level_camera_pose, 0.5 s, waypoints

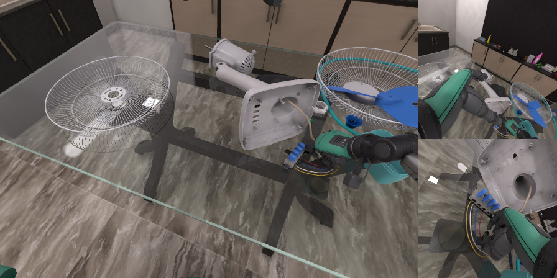R 321 545 359, 18 97 16, -66 0 75, 5, tips 17 32 107, 18 61 107, 6 44 74, -10 40 66, -22 39 60. L 33 69 286, 73 59 34, 39 4 -92, 96, tips 15 12 123, 24 -105 124, 6 -106 125, -10 -40 66, -21 -39 60. Camera 542, -2 77 63, 100 2 0
R580636340518597516434500575005t500500500i500500500m500500500r500500500l500500500 L508517322573559534539504408096t500500500i500500500m500500500r500500500l500500500

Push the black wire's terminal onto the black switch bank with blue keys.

R580636340518597516434500575006t500500501i500500501 Li499500500
